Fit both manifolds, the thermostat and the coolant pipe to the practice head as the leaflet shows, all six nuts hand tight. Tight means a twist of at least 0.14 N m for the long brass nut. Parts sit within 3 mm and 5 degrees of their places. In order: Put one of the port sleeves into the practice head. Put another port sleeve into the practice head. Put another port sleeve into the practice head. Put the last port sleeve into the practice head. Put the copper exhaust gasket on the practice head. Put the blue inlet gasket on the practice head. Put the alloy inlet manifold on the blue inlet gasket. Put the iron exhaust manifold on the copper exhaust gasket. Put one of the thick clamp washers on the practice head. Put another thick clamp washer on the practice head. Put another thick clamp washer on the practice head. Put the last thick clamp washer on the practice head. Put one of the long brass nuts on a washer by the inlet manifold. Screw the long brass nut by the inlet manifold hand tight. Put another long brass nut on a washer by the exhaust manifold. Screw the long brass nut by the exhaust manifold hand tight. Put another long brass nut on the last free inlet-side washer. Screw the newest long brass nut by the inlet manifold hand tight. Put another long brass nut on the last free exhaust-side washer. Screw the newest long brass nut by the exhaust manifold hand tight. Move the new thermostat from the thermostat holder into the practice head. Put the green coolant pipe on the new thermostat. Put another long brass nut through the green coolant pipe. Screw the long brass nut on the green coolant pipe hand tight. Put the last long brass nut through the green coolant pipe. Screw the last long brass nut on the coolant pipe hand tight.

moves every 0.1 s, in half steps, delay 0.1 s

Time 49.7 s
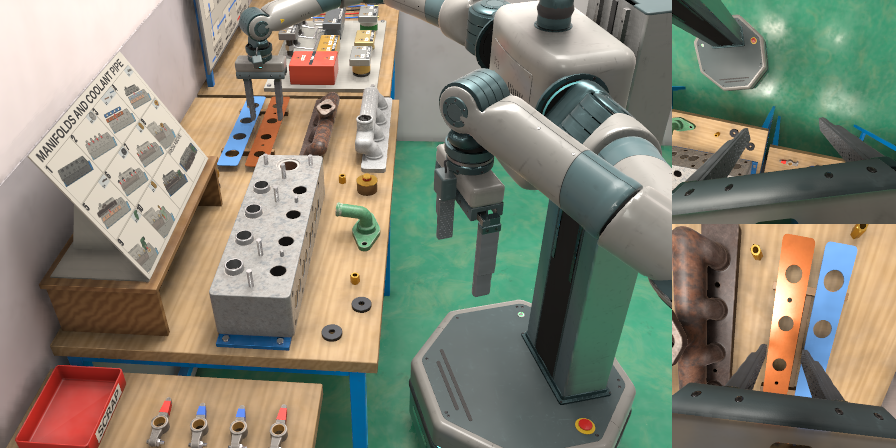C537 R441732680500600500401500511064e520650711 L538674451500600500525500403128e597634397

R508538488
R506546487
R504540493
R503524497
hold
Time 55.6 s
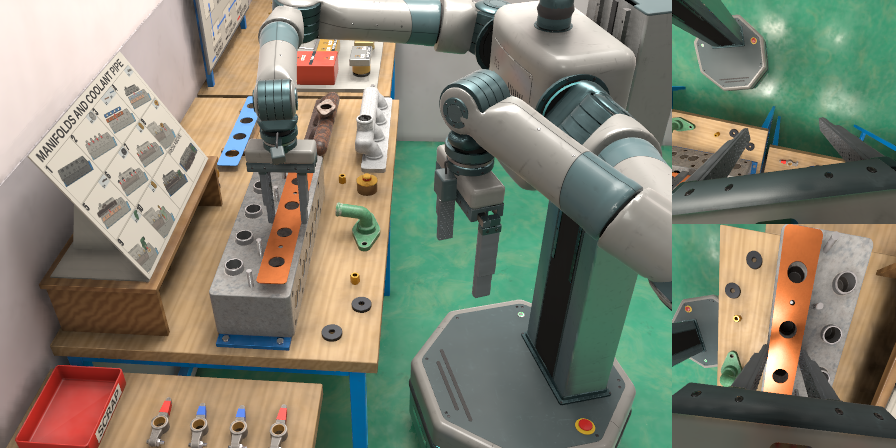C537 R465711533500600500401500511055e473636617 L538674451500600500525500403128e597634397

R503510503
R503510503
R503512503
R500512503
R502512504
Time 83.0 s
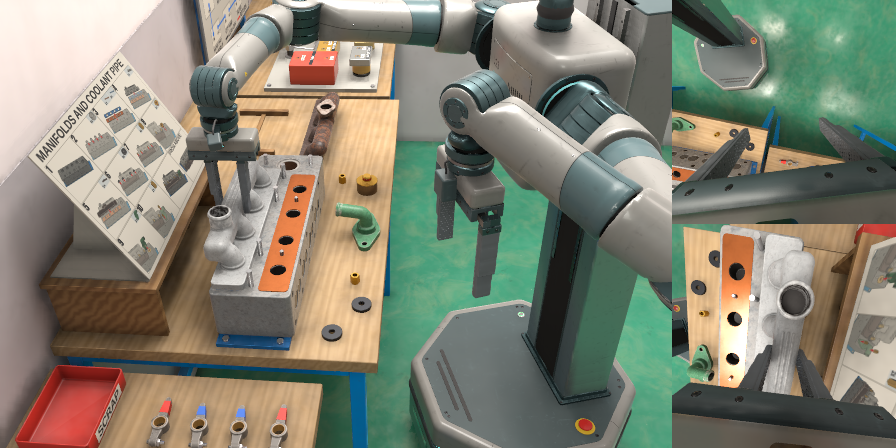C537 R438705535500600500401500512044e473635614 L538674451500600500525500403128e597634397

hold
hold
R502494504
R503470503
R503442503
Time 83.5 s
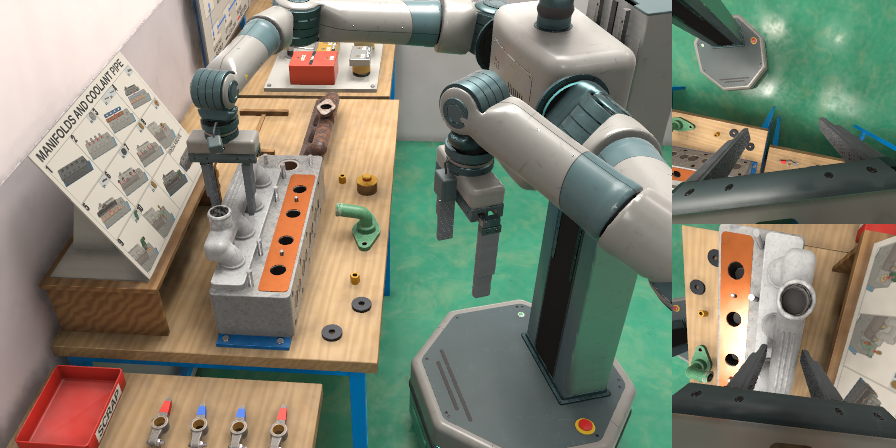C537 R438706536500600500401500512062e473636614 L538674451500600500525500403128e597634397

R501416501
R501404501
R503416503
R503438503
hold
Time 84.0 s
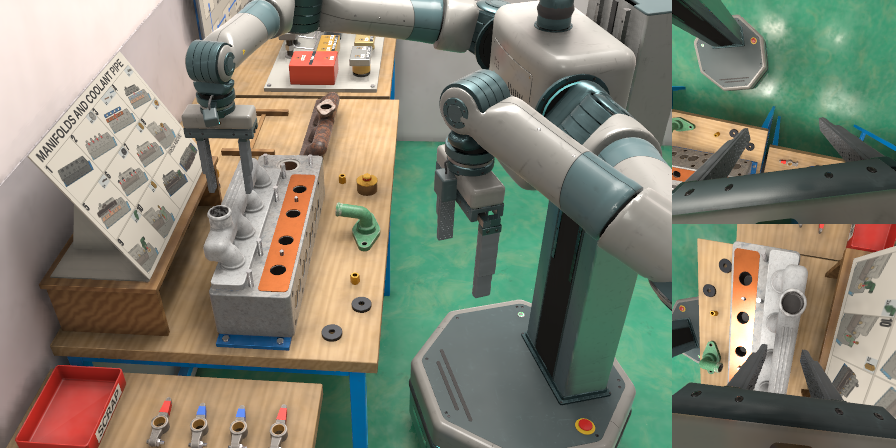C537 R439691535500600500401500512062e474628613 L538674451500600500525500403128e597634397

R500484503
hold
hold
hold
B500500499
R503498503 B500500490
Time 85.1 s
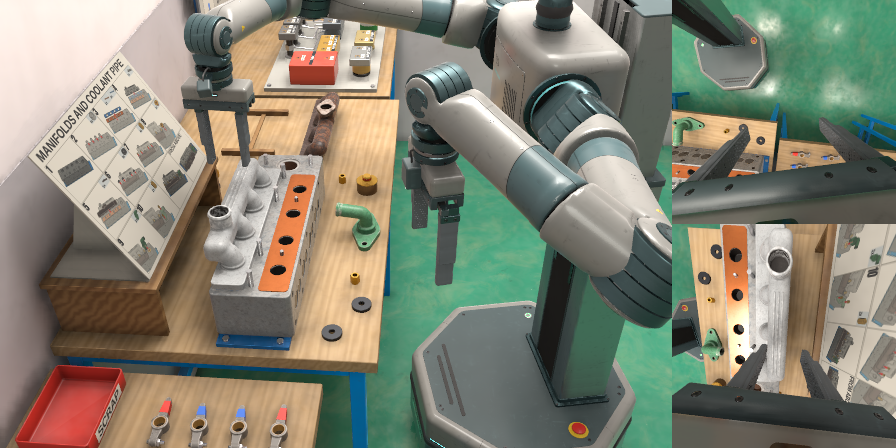C537 R436687556500600500403500523062e481626629 L524674460500600500513500401128e577634400

B501499448
B501499462
B500500479
hold
hold
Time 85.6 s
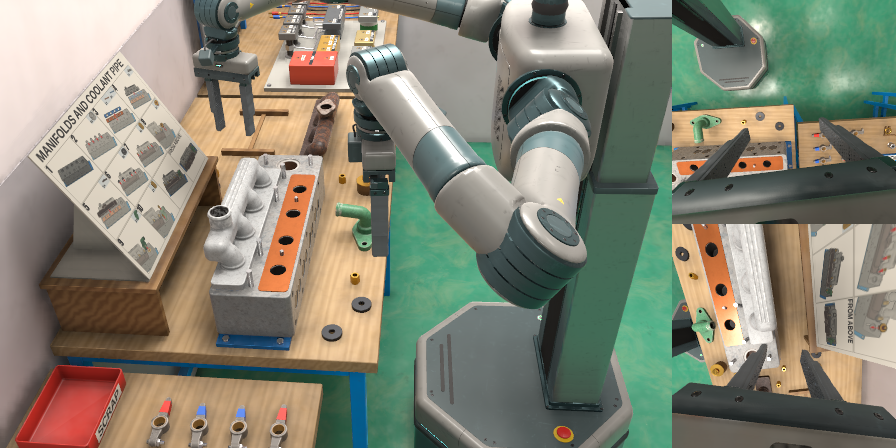C537 R436687585500600499408501539062e492626649 L508674476500600500497500400128e550634408

hold
hold
R502496504 L500492506
R503478503 L501470511
R506458508 L498448528500498500500
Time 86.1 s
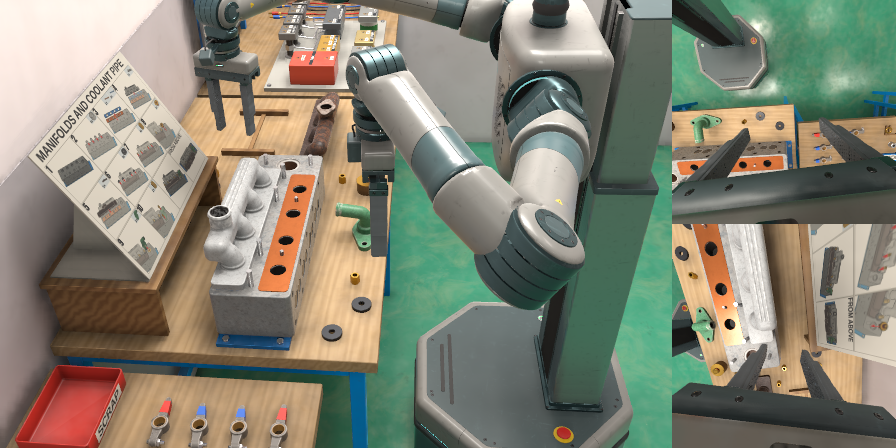C537 R436687585500600500408500539062e493626649 L508674476500600500497500400128e550634408

R517456535 L489460571500492500500
R527470565500498500500 L481488616500484500500e406426558
R535494595500496500500 L473518648500472500500e385420579
R540514610500492500500 L471532663500464500500e375422595
R545524614500492500500 L471540666500458500500e370430609
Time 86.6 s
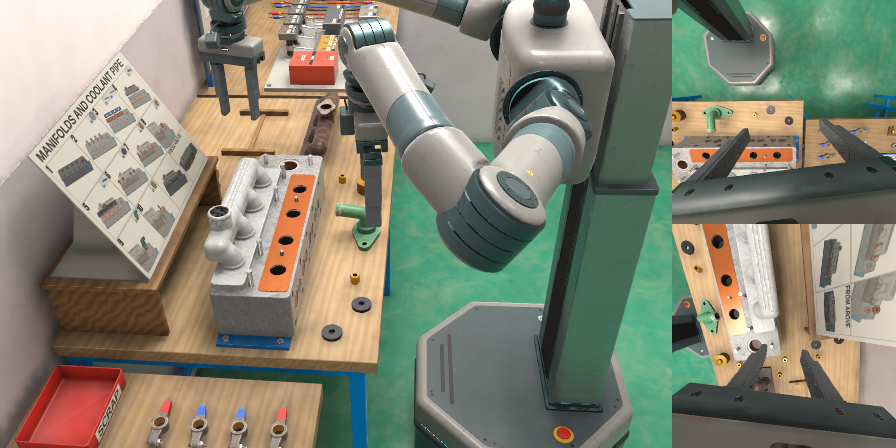C537 R439681593500600500408500538062e495623657 L505669491500600499505499400128e536622416

R548528614499492499500 L474542665501454499500e371436623
R549530612497492497500 L474542665501452499500e375444637
R549530612493490496494 L474542665501452496460e381454648
R549530612491490495500 L472542667501452493460e388466658
R548530611488490495500 L474542668499452489460e397478663
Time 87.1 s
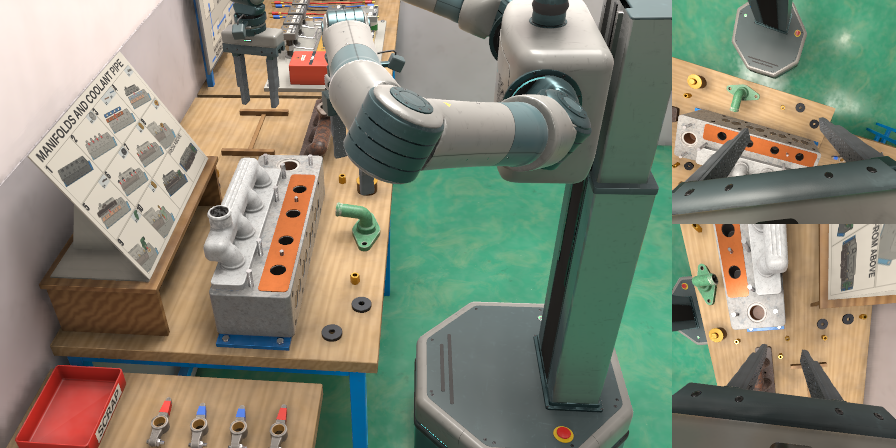C537 R448687616500600498405501532056e505627681 L498678524502600498536498407119e510608442

R549530610487492494500 L475542667499452486467e407490664
R549530610485492492500 L475542667501452484500e418504661
R549528610484492491500 L475544667501452484500e428516656
R550528608483492489500 L475542667502450483500e438528651
R550528605481492491500 L475542667503450481500e447536647
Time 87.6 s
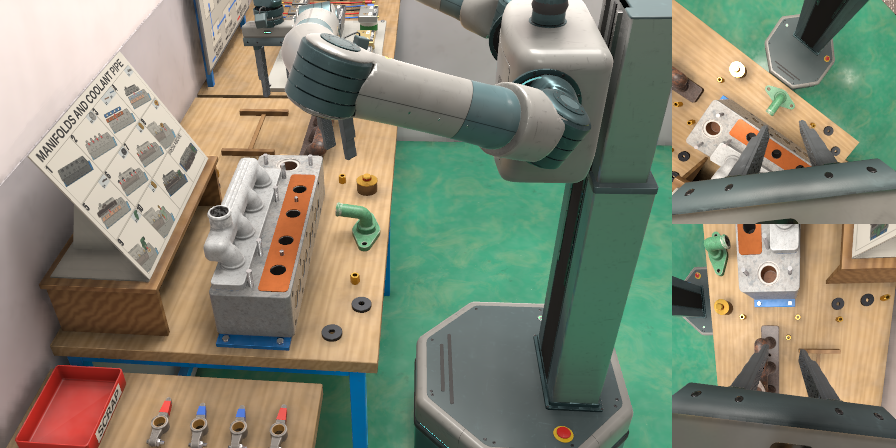C537 R458694639505599489404508526056e519635702 L492686558513599499564491424056e491605475

R549528607481492491500 L474542668506450481500e457544639
R549530607483494489500 L472542667508450483500e464550635
R549528607484494491500 L472542667509448484500e472554629
R550528605484494491500 L471540668509448484500e479556627
R550528608487494491500 L471540668511448485500
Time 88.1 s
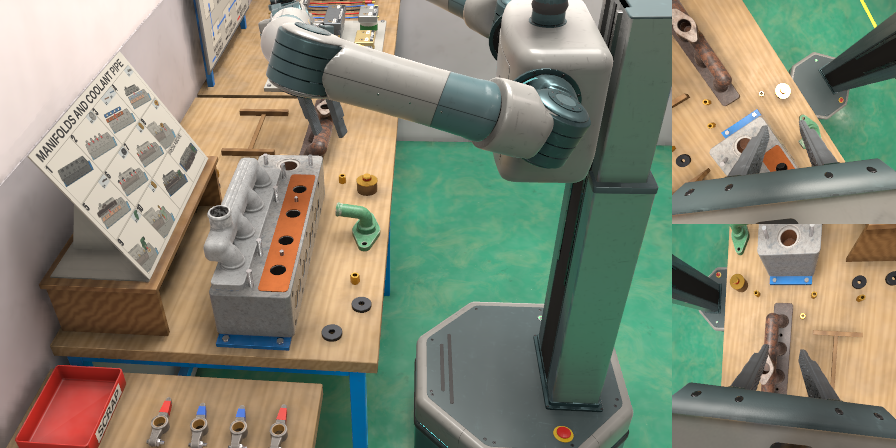C537 R467700662512596476403517519056e535642716 L487695593525597508585482450056e482613505

R550528608488494492500 L469540670511450488500
R547528608490494493500 L468540669510454492500
R547528608491496495500 L467540667508460494500
R546532601496496496500 L468542663506468497500
R536544576 L471552644504480498500
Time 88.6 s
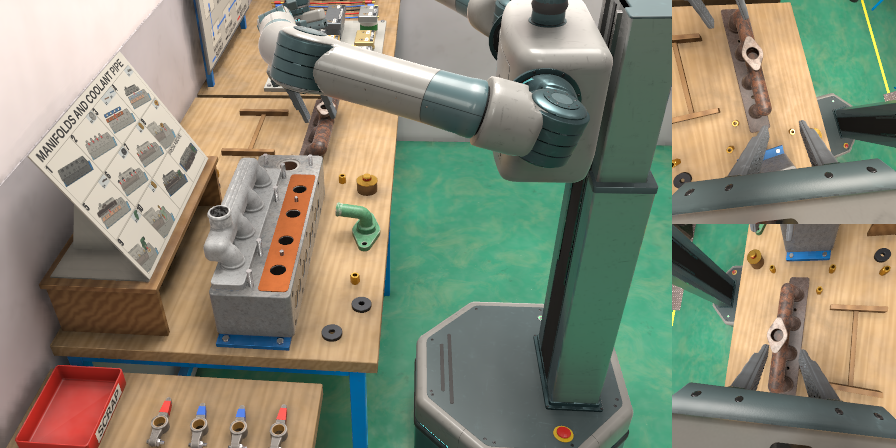C537 R477707685518593468404524513056e548648724 L480703628529593522595475480056e481625532

R520554546 L477562617
R509552519 L484564574
R503542506e496508499 L489558536
R503524500e494504497 L495540509503498503500e505528518
hold
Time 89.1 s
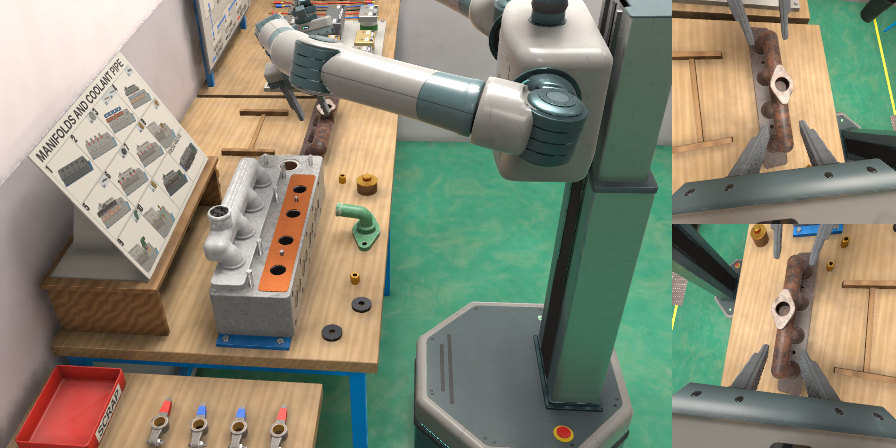C537 R481717695520592467404525512056e552651726 L476715651528593525596474487056e486638554

R503500497500500500500 L500506497
hold
hold
hold
hold
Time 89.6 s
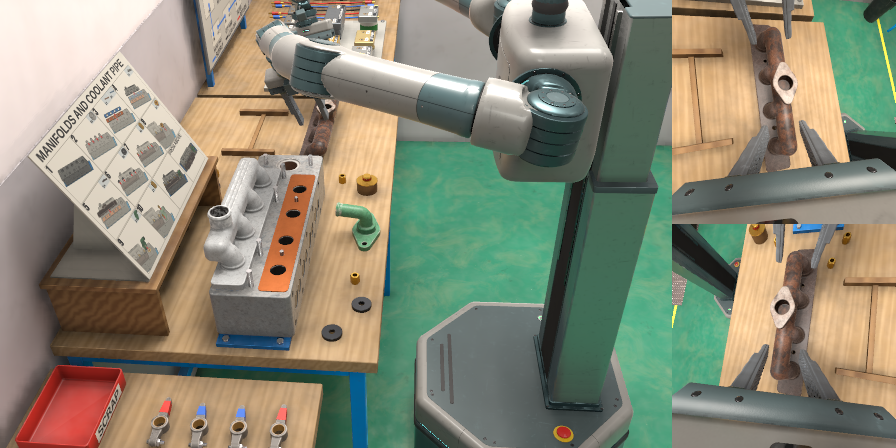C537 R481718695520592467404525512056e552651726 L476718651527593526596475488056e486639554

hold
hold
R501498496 L501496496
hold
hold
R501498496
L503498497
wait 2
R511508497500502500500 L508512500
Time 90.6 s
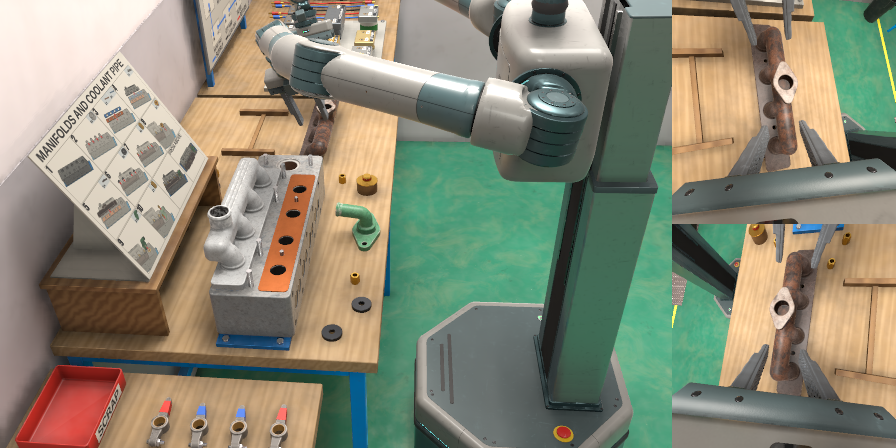C537 R481718695520592467404525512056e552651726 L475718651527593526596475488056e486639554

R520522496 L517526502500502500500
R524540495 L521544503
R521552492 L521554503
R518558489 L519558503
R515558489 L519558503
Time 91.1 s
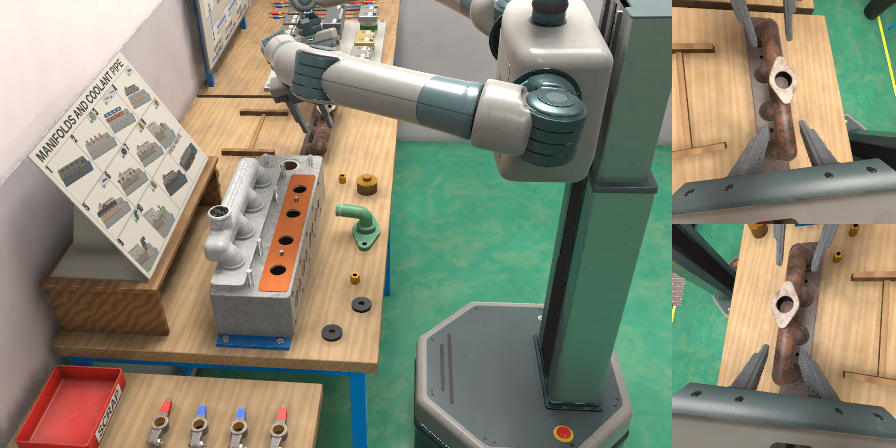C537 R484725694520592467404525513056e555653727 L478725651528593526596475487056e486642555

R514552491 L517552502
R514542491 L514542499
R510530492 L511532499
R508520491 L509520502
R505510491 L507510504
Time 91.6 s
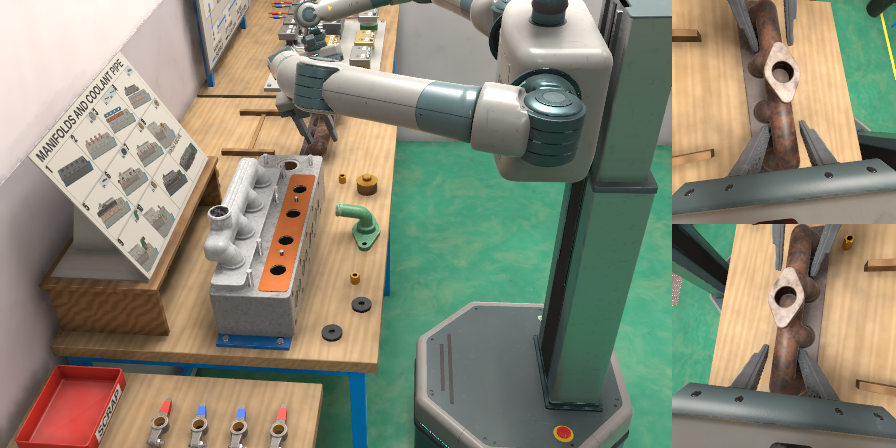C537 R486735692520592467404525513056e556657727 L481735652528593526596475487056e486649556

R502504491 L506504505
R501500493 L503500503
hold
hold
hold
R501498499500500500460 L501498499501500501460
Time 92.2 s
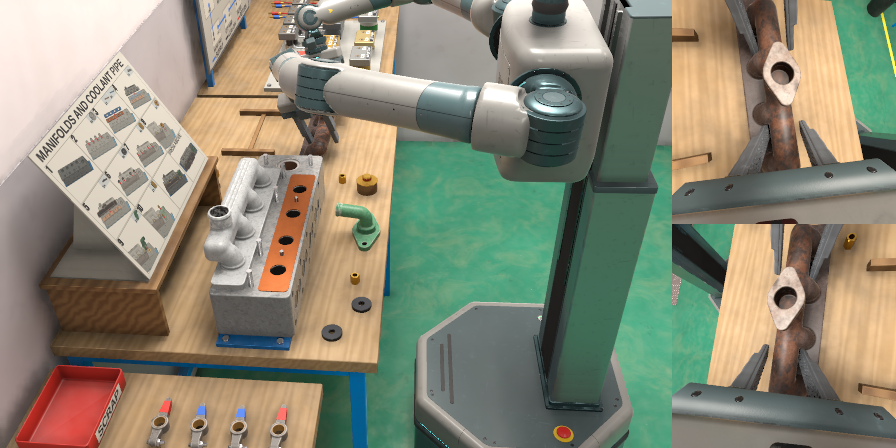C537 R486736691520592467404525513056e556658727 L481736653528593526596475487056e487650557

R501498499500500500460 L501498499501500501460
R501498499500500500460 L501498499500500500460
R503496497501500501490 L501498499500500500490
R504496493501500501490 L503498503500500500490
R501496484501500501490 L503498511501500501490
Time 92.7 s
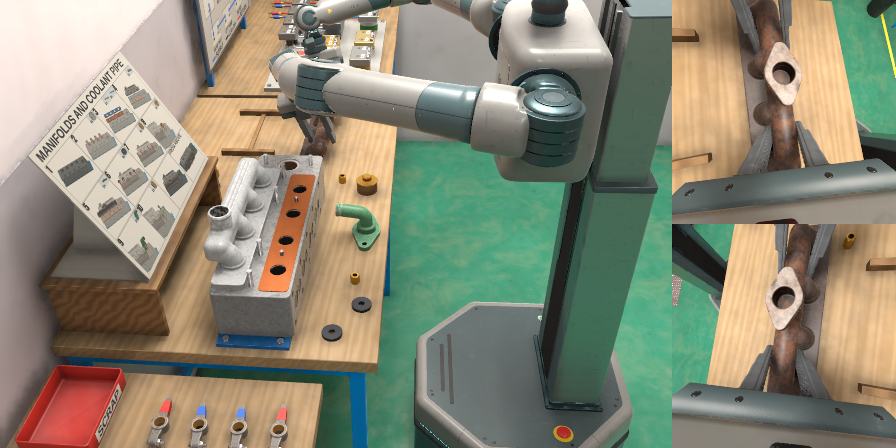C537 R486736691520592467404525513042e556658727 L481736653528593526596475487042e487650557

R500496476 L507498520
R500496467 L507498528
R498494463 L507496534
R497490462 L507492534
R497484465 L509486532
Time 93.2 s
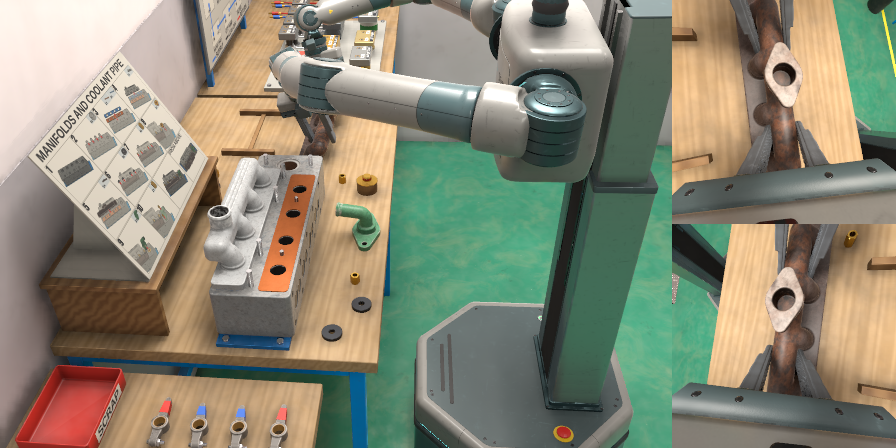C537 R486736691520593470404525514042e555658727 L481736654528593523596475487041e488650559

R498478466 L508478529
R498468466 L508470529
R498460466 L510460528
R498450463 L511450526
R497444462e491482498 L512444525
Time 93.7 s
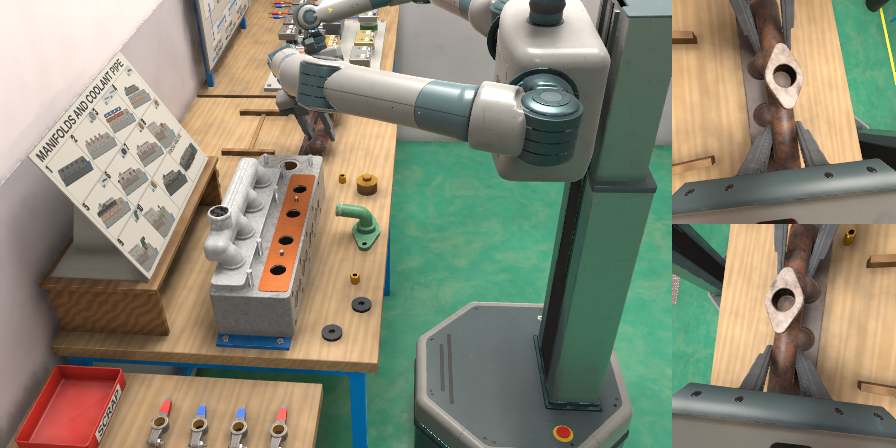C537 R486735691520593471404525515042e556657727 L481735654529593522596474486042e488650560

R498444463 L511444526e508476518
R497448465 L510448528
R496454466 L510454528
hold
hold
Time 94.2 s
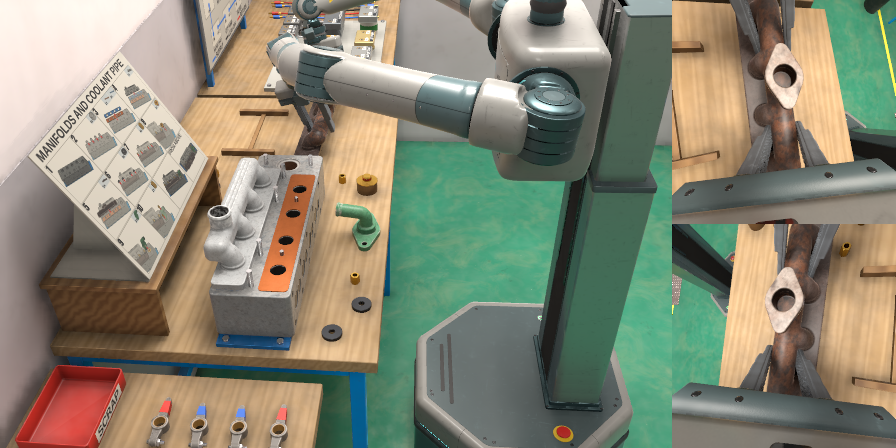C537 R487728691520594471404525515042e556653728 L481728654528593522596474486042e488645559

L510478528
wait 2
R497480465
hold
R497478465 L510478528
R497466465 L510466528
R496450463 L510450528
R497432462 L511430526
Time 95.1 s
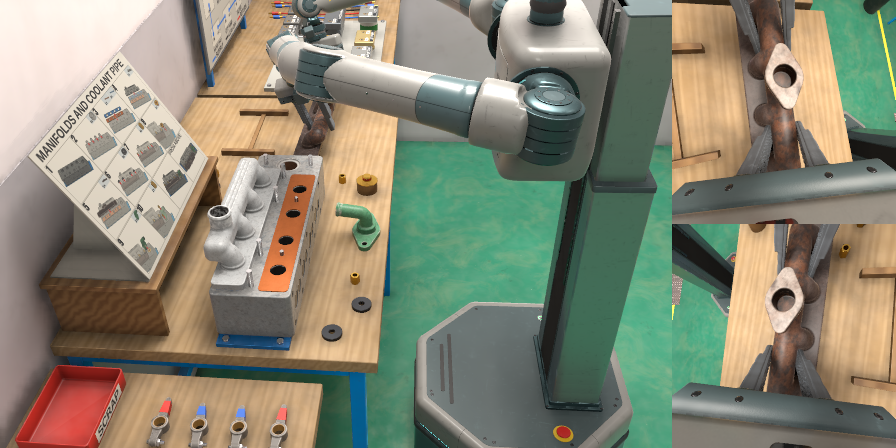C537 R487727691520594471404525515042e556653728 L481727654529593522596474486042e488644559

R497418462 L511418524
R497410456 L511410521
R496406453 L509406517
R496406445 L510404509
R494404438 L510404501
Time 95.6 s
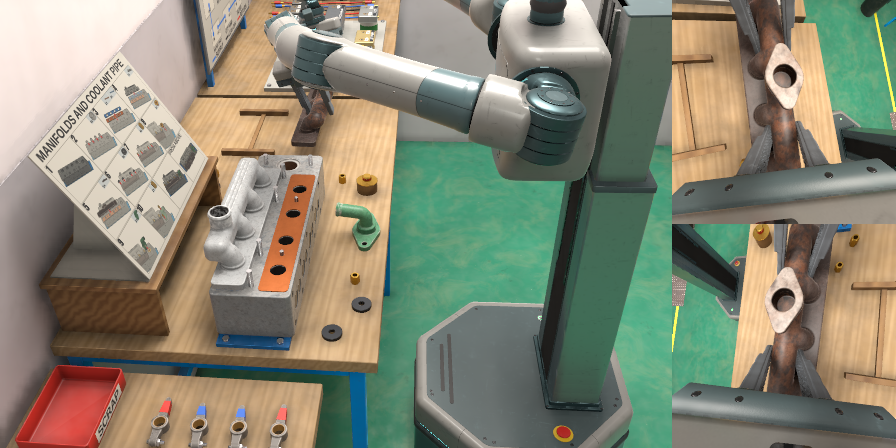C537 R486714690520594471404525515042e557649728 L481714653528593522596474486042e488636557

R495404425 L509404490
R496406412 L512404475
R495410390 L509408454
R494416370 L508414435e485442419
R493430353 L507428415508496500500
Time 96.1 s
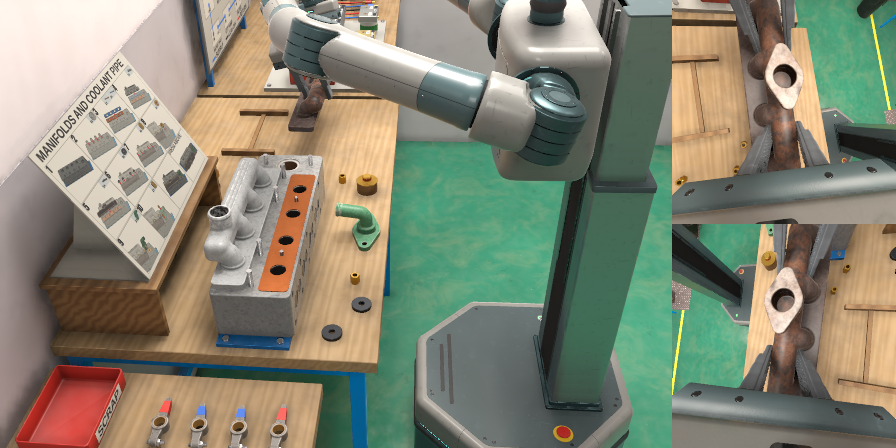C537 R486699680521594471404526515042e553645726 L481699643528594522596475487042e486625547

R493444342e438478467 L508442405
R494460337490496505500 L507458401
R493470336 L508468399
R494476335 L508474399508496500500
R494478335 L507476398e496488383
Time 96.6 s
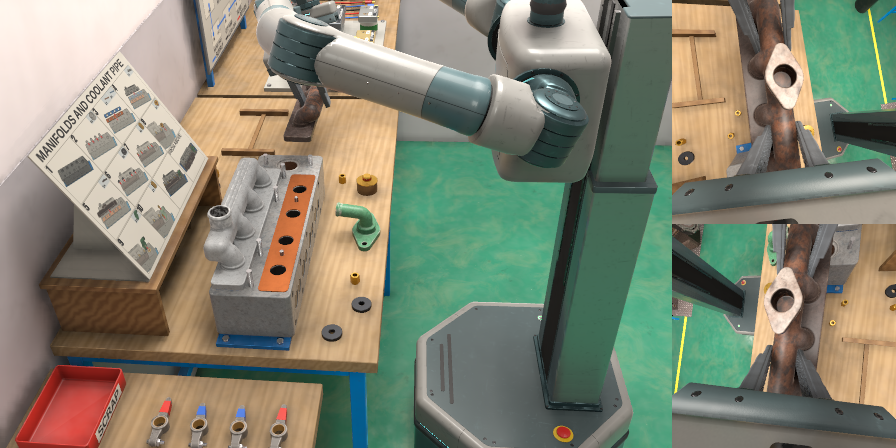C537 R485693655521594472404526514042e542641721 L480693618527594522596475488042e482616523

R494480335 L508478396e500490384
R495480333 L507478398e506494384
R494480335 L507478398e509502384
R494480335 L507478398511498499500e515504383
R494478335 L507478398
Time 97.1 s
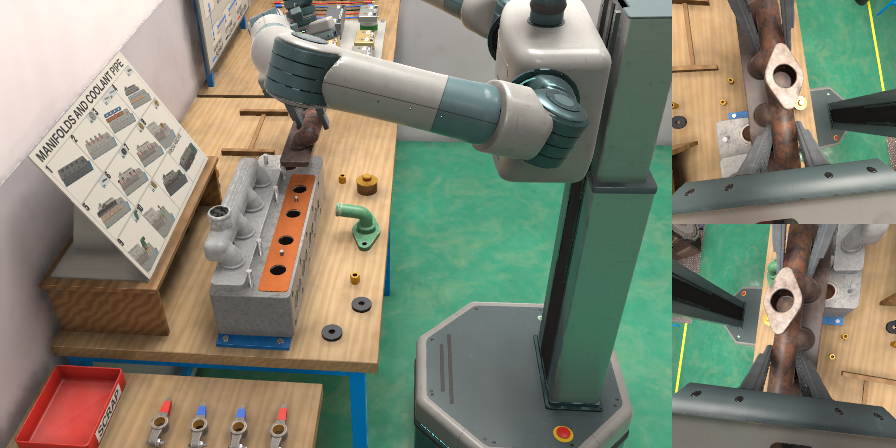C537 R484692628522594472404526513042e528639710 L479692591527594522596475488042e482613497

R494478335e418484415 L507478398
R494480335489500506500e422486413 L507478398510498498500
R494480335e425484407 L505478399
R494480335 L505478399
R494480335489500506500 L505478399511498499500
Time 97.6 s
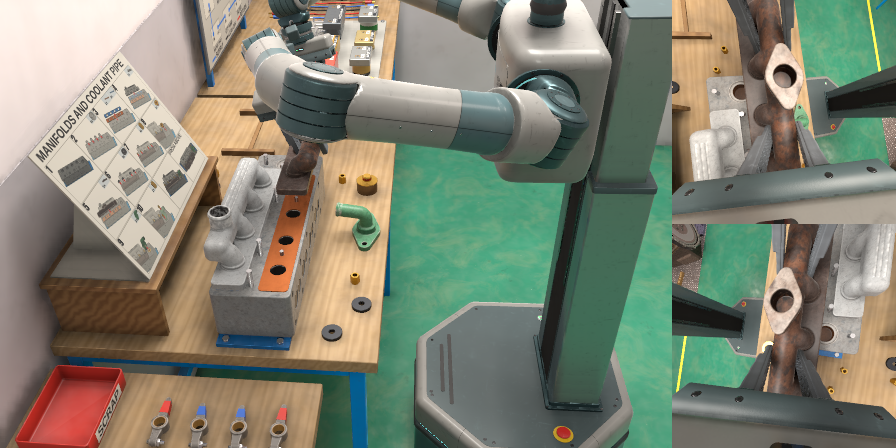C537 R483692601523593473404527512042e512635694 L478692564527594522596475489042e488614472

R494480335 L505478399e548520394
R495480336 L505478399e551522400
R495480336 L505478399e555522404
R495482336 L505478399
R495482336 L505480399
